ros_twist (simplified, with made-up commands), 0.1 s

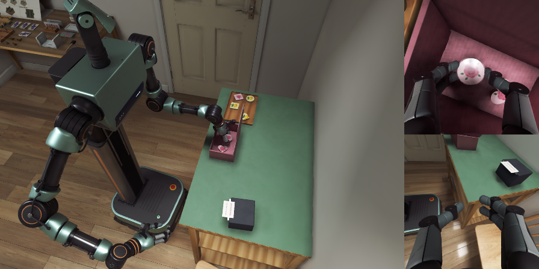R 392 -339 109, 31 78 -54, 95 -20 25, 28, tips 0 -23 145, 12 22 146, -12 22 146. L 486 269 22, 30 17 -94, 45 -89 -2, 42, tips 0 30 145, 12 -29 146, -12 -30 146. Base. Camera 713 -631 1261, -24 56 -79, 93 36 -3

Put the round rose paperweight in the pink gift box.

right_twist: {linear: {x: 0.000, y: 0.000, z: 0.000}, angular: {x: 0.00, y: 0.00, z: 0.00}}
right_gripper: {position: 0.028}
right_thumb: {thumb_x: 0.000, thumb_y: 0.000, thumb_z: 0.000}
right_index: {index_x: 0.000, index_y: 0.000, index_z: 0.000}
right_middle: {middle_x: 0.000, middle_y: 0.000, middle_z: 0.000}
left_twist: {linear: {x: 0.000, y: 0.000, z: 0.000}, angular: {x: 0.00, y: 0.00, z: 0.00}}
left_gripper: {position: 0.046}
left_thumb: {thumb_x: 0.000, thumb_y: 0.140, thumb_z: 0.030}
left_index: {index_x: 0.000, index_y: -0.115, index_z: 0.021}
left_middle: {middle_x: 0.000, middle_y: -0.113, middle_z: 0.019}
cmd_vel: {linear: {x: 0.000, y: 0.000}, angular: {z: 0.00}}
